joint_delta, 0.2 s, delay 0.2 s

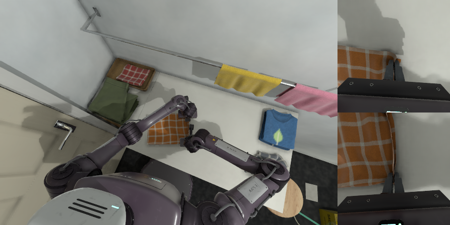R joints 57 50 -95 117 -57 -40 131, 358 -131 15, 21 11 -97, 23 -97 -6, 4. L joints 46 -13 -49 43 -68 -71 -55, 511 -91 15, 13 7 -99, 24 -97 -4, 2. Torso joints 785. Base. Camera 215 -129 988, 29 16 -94, 23 -97 -9

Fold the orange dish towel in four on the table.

R497498498497504501497502 L490511513529470488521514 B500500500
